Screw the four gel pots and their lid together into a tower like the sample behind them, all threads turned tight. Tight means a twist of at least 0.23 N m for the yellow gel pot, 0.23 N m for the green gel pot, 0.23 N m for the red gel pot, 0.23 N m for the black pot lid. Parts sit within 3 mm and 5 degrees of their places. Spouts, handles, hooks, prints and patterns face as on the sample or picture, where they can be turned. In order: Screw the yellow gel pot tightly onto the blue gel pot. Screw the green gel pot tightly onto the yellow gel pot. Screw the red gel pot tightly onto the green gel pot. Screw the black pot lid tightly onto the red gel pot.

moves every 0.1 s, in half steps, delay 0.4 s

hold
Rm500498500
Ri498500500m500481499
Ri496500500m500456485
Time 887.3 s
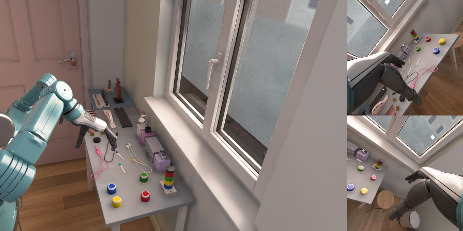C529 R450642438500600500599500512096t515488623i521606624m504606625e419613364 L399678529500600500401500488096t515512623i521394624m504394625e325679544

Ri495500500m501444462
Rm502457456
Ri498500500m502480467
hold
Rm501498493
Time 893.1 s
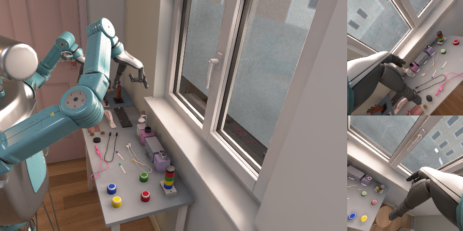C529 R473601479500600500597500523072t515488623i516605624m506544574e449591411 L412637564500600500403500477096t515512623i524395624m506394625e342642573

R499544497506502501500t500507501i499493501e521522473 L513536475500514500500t500493501i500511501m500508500
R500576491519502503500t500512501i500489501e542560459 L522562458500526500500t500488501i500514501m500512500
R500598487531504505500t500513501i500487501e553592438 L529580445500536500500t500487501i500512500m500512500
R498618483540506505500t500511500i500487500 L535596435500544500500t500490501i500511500m500512500
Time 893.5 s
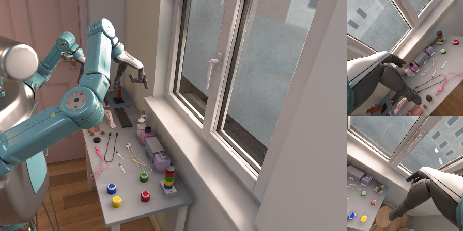C529 R473602479500600500597500523072t515488623i516605624m506544574e450592412 L412637564500600500403500477096t515512623i524395624m506394625e343642573

R495630479544506507500t500506499i500488500 L538604428500548500500i500510500m500512500
R491636475545504508500t500503498i500495500 L541606422500550500500t500497498i500504500m500511500
R486636470545504508500t500503499i500496500 L542604420501552498500t500493499i500504500m500505500
R483628464544506507500t500505500 L542596420499550497500t500491500m500503500
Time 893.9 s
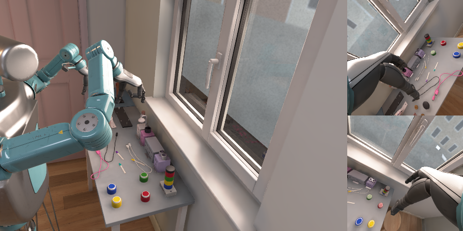C529 R473619478498599516598498521052t515501626i515592625m506544574e457603403 L417652554500600500400500497076t515499626i524410626m506406625e341649571

R482620461541506508500t500505500 L541588422498546499500t500496500i500505499m500504499e537486515
R478616457539504507500t500503500i500498500 L543584423500544500500i500501500m500501500e565536496
R474616450540504505500t500509500i500491500m500500498 L545582420501544498500t500498500i500501500m500502500e579582471
R471616439542506506500t500501500i500498500m500500501 L550580411499544497500t500488499i499505500m500505500e585596455
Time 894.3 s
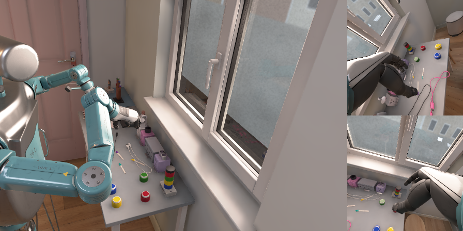C529 R471643475495590544599497517043t515505624i515584625m506544574e462632384 L425671540499600501404499529062t515494625i524417626m506417625e341653569

R467616430544506507500t500501500i500502500m500500501 L551578405500540500500t500500499i500499500m501500500
R465612429545506506500m500500501e367558384 L553576399500530500500t500501500
R465606434543504505500 L555574396
R466596444534502504500 L555572396m500498500
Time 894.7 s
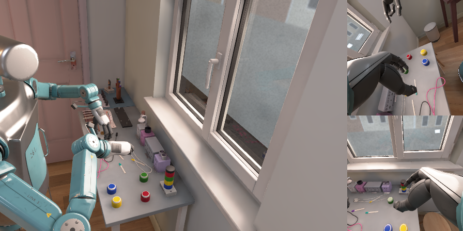C529 R466670465494570572599497511033t515513624i515578625m506544573e451657361 L435692521500600501421500562054t515489625i524420625m506420625e353659568

R473582456520502504500 L555570396
R483564473511500501500 L555568400
R491546486504500500500 L553566404
R496528495 L545560415
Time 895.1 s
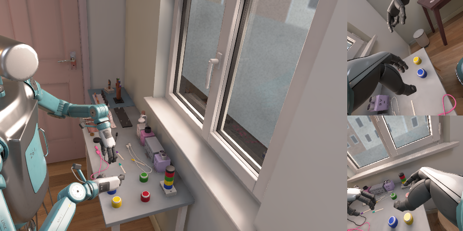C529 R459692451494544589600499507036t515512624i515582625m506544574e425671338 L447708499500600500434499575053t515488624i524419625m507420625e371676555

L537550431
R500502500 L527540453
L518532471
L508520484
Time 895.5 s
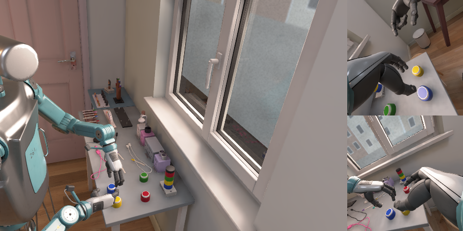C529 R456704446494538593600499506036t515512624i515582625m506544574e409676334 L458722478500600501434499575054t515488625i524419625m507419625e384686538

L503508495
hold
hold
hold
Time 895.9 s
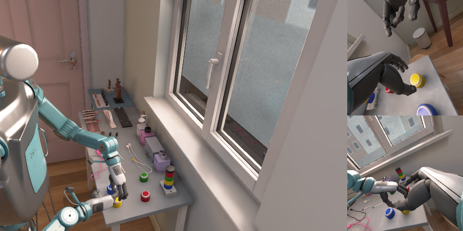C529 R456705446494538593600499506036t515512624i515582625m506544574e408677334 L463730469500600501433499575054t515488625i524419625m507419625e389689527

hold
L497514501500502500500
L495530502
L495540502
L496540503
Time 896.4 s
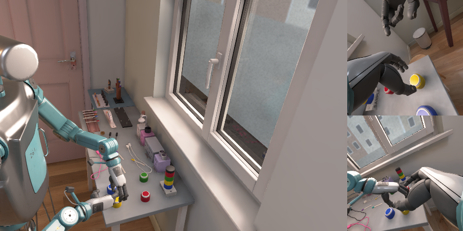C529 R456705446494538592600499506036t515512624i515582625m506544574e408677334 L463730469500600500433500574054t515488625i524419625m507419625e389689527

L500532500
L500522500
L500512500
hold
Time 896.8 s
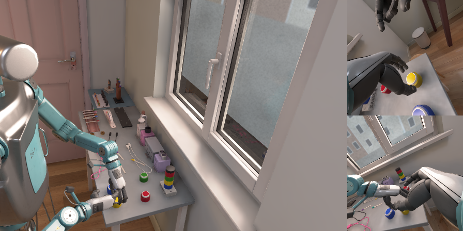C529 R456705446494538592600499506036t515512624i515582625m506544574e408677334 L462735469500600500434500575054t515488625i524419625m507419625e388690526

hold
hold
hold
L500502500t500495500i500505500m500505500
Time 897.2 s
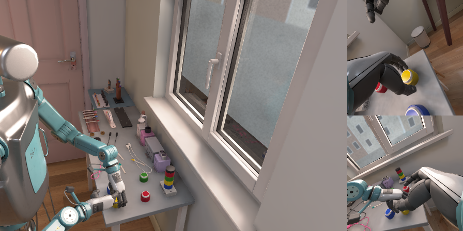C529 R456705446494538592600499506036t515512624i515582625m506544574e408677334 L462740469500600500434500575054t515488625i524419625m507419625e387691526

hold
L498502499t500495500i500505500m500505500
Lt500495500i500505500m500505500
Lt500496500i500505500m500505500
Lt500496500i500505500m500505500
Lt500499500i500501500m499500500
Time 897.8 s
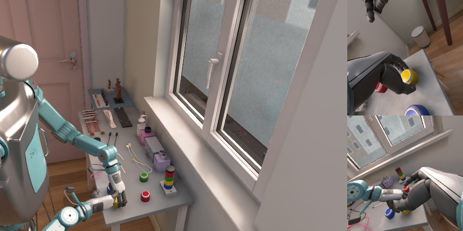C529 R456705446494538592600499506036t515512624i515582625m506544574e408677334 L462741469500600500434500575046t515484625i524423625m507423625e387691525

L500498500500498500500t501489498i499504499m500503499
L500486500500490500500t501478495i499509498m500508497
L500472500500478500500t502472492i499513497m500512496
L499458502500460500500
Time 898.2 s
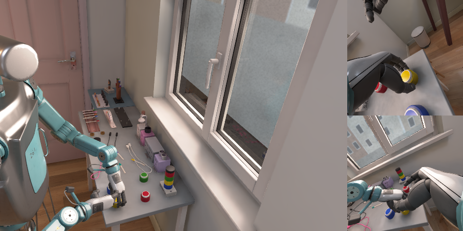C529 R456705446494538592600499506036t515512624i515582625m506544574e408677334 L462741469500600500434500575040t515482625i524427626m507427625e387691525

R501502503 L498450504500446500500t502473493i498515497m499514496
R500514518 L493446512498436499500e462526460
R496530537 L487450525501432498500e462524460
R494548558 L479464539500430500500e469514481
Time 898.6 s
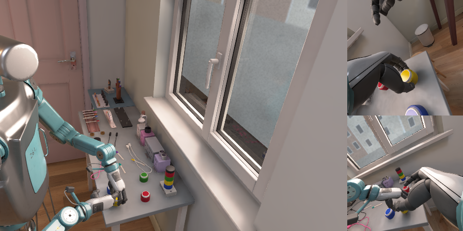C529 R456705446494538592600499506036t515512624i515582625m506544574e408677334 L462738469500600500428500570037t515479624i524427625m507427625e385691525

R492562575 L477476547500430500500e470508489
R491572586 L475490552500432500500e473506495
R491574586 L476498550500436500500e477504497
R494570571 L478504545502444501500e480506491
